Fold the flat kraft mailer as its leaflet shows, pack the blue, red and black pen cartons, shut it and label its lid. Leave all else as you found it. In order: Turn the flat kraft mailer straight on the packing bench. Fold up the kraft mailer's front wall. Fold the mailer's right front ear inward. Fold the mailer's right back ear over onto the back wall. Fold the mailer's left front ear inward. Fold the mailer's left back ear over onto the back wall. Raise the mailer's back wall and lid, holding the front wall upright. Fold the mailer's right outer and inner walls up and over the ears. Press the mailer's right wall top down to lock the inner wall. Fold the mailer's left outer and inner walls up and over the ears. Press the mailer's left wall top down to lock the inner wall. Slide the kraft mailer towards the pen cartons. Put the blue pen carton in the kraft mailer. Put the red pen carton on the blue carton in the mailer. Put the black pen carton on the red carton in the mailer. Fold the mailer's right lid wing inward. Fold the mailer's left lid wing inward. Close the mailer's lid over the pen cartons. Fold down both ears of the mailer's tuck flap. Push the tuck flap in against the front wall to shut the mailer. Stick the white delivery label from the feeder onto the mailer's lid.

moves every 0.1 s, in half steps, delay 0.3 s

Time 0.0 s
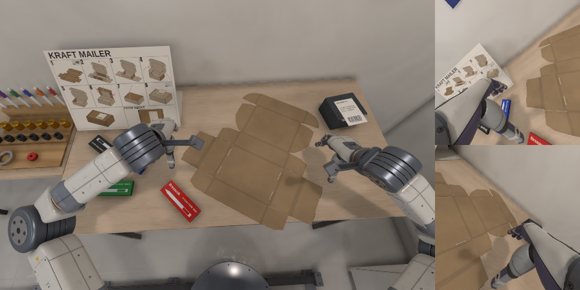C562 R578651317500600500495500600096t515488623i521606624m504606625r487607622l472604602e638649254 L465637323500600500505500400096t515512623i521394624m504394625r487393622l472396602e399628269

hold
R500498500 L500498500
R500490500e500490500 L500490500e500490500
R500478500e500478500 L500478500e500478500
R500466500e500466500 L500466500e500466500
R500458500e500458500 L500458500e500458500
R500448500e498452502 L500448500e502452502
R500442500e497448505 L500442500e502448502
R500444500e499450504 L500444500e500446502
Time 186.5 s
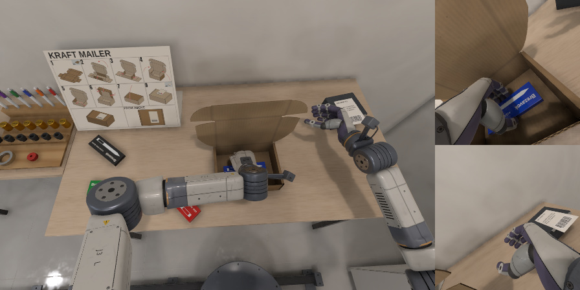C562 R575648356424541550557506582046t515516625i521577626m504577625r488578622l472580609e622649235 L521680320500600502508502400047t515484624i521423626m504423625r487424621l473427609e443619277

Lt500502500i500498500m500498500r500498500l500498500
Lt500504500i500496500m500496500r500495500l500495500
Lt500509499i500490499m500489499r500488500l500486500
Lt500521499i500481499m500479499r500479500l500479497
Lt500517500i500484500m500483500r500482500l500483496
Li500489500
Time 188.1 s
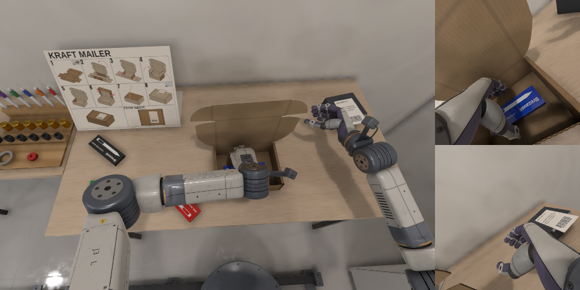C562 R575648356424541550557506582046t515516625i521577626m504577625r488578622l472580610e622649235 L521673320500600502508502400090t515506624i521401626m504401625r487400621l473401605e442617277

L403468468498536500500
L390484463500540500500
L390494459500540500500e371462414
L396500459498540500500
L402508458498542500500
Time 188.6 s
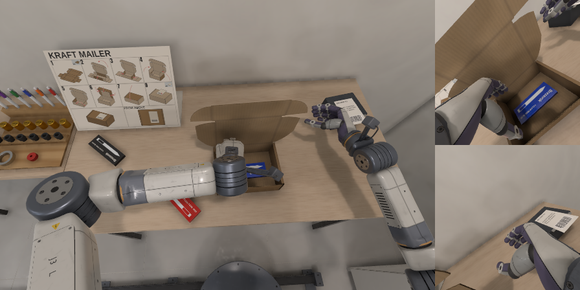C562 R576648356424541550557506582046t515516625i521577626m504577625r488578622l472580610e622649235 L507656316500600502489502401090t515506624i521401625m504401625r487400621l473401605e425606275

L404518456498542500500
L409526453500542500500
L415534452500540500500
L421538450500540500500
L425540453498538500500
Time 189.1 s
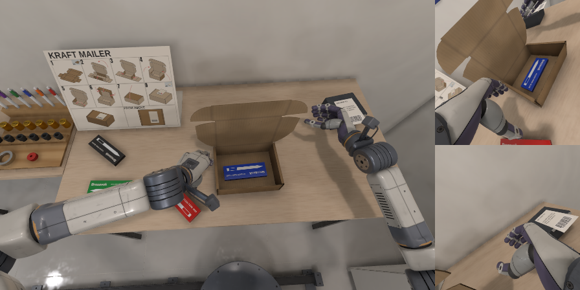C562 R576648356424541550557506582046t515516625i521577626m504577625r488578622l472580610e622649235 L482657305501600501455502411090t515506624i521401625m504401625r487400621l473401605e397597251

L442530465498528500500
L470516482500514500500
hold
L502502500500502500500
hold
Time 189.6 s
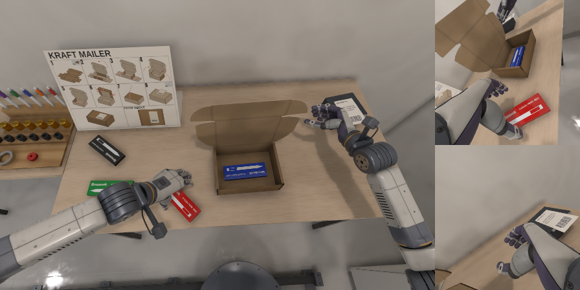C562 R575648356424541550557505582046t515516625i521577626m504577625r488578622l472580610e622649235 L465666295501600501431502427090t515506624i521401625m504401625r487400621l473401605e386591230

hold
L500526498t500493500i500506500m500506500r500505500l500504502e501500508
L502550496t500497501i500501500m500501500r500506500e506512515
L502564496t500492501i500503500m500502500r500506500l500504502
L500560498t500496500i500504500m500505500r500505500l500504502
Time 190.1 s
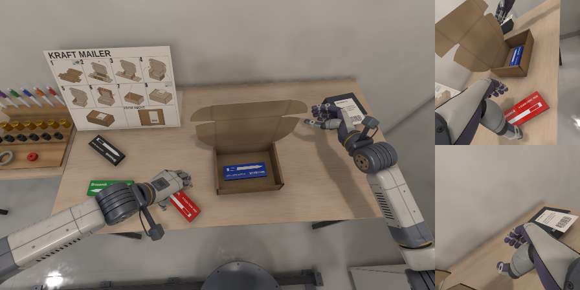C562 R575648356424541550557505582046t515516625i521577626m504577625r488578622l472580610e622649235 L465666294501600501430502428089t515506624i521401626m504401625r487400621l473401605e386590229

L500548500t500498499i500504500m500505500r500505500l500504502
L500532500t500499499i500504500m500505500
L500518500i501500500m499500500
Lt500493501i500503500m500502500
Lt500497500m500502500
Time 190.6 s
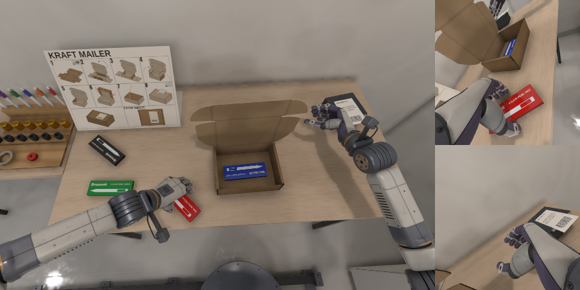C562 R575648356424541550557506582046t515516625i521577626m504577625r488578622l472580610e622649235 L465680294501600501430502428075t515498625i521408626m504408625r487410621l473408608e388595233

Lt500494500
Lt500502500i500499500m500501500
L500498502500502500500t500496500i500503500m500502500r500506500l499504500
Lt500491500i500510500m500511500r500511500l499509500
L500498502i500511500m500512500r500512500l500510500
Lt500490500i500511500m500512500r500512500
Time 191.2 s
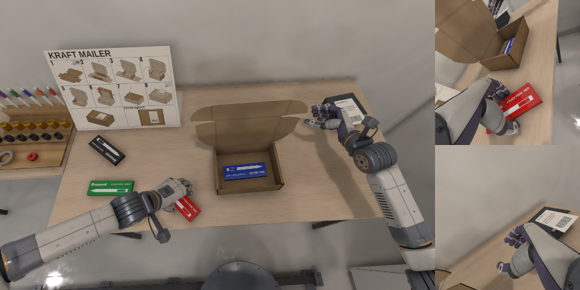C562 R575648356424541550557506582046t515516625i521577626m504577625r488578622l472580610e622649235 L465681294501600501430502428067t515493625i521411626m504411625r487411621l473410609e388596233

Lt500490500i500512500m500512500r500512500l500508499
Lt500501500i500503500m500501500r501500500l499503500
Lt500493499r500501500
Lt500484498i500503499m500499499r500501499l500499500
L500498500t500480497i500506499m500502499r500502500
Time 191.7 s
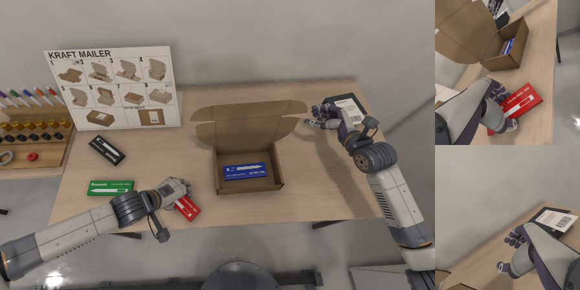C562 R575648356424541550557505582046t515516625i521577626m504577625r488578622l472580610e622649235 L465681294501600501430502429048t516486625i521423626m504424626r487425622l473423609e388596233

L500496500t500483497i500508499m500504499
L500476500t500482496i500512498m500508498l500503500
L500446500r500503499
L507420505500494500500t499482497
L519408512500486500500i500510498m500506499r500503499
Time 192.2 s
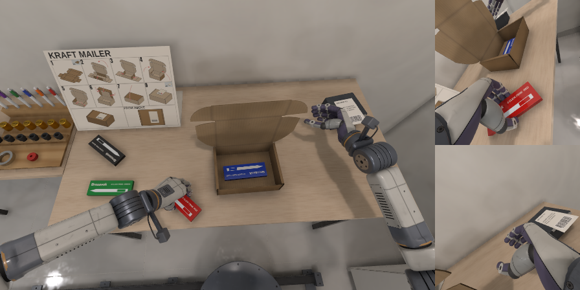C562 R575648356424541550557505582046t515516625i521577626m504577625r488578622l472580609e622649235 L465680294501600501430502429047t516484625i521422626m504422626r487423622l473425609e388595233

L532420520500476500500
L541440529500468500500
L549462532500464500500e527512560
L552476534500462500500
L556480535500462500500
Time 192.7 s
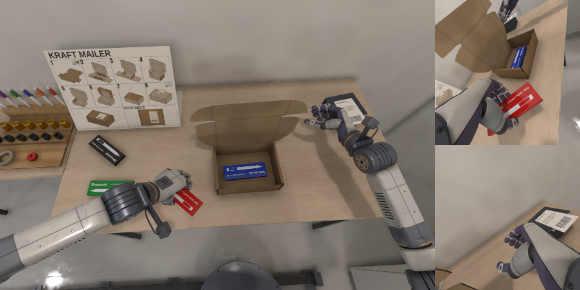C562 R575648356424541550557505582046t515516625i521577626m504577625r488578622l472580610e622649235 L468663296501600501436502423047t515485624i521423625m504424625r487424621l473427609e387591232

L558484535500462500500
L566486536500462500500
L578490537500462500500
L590496541500464500500e593528600
L596502540500468502500
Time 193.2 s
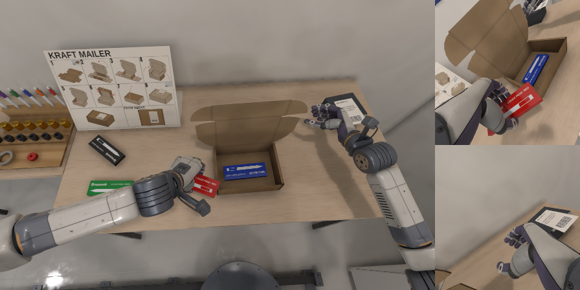C562 R575648356424541550557505582046t515516625i521577626m504577625r488578622l472580609e622649235 L481656304501600501463502407047t515485624i521423625m504424625r487424621l473427609e395596248

L602504540502472502500
L604508537500474500500
L600508536500476500500
L593508533500476500500e611516549
L570506524502482500500
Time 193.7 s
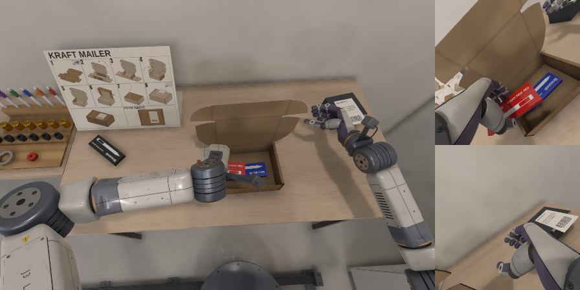C562 R575648356424541550557506582046t515516625i521577626m504577625r488578622l472580609e622649235 L502656314500600501491501400047t515485624i521423625m504424625r487424621l473427609e418603271

L537502512
hold
hold
hold
L500526500
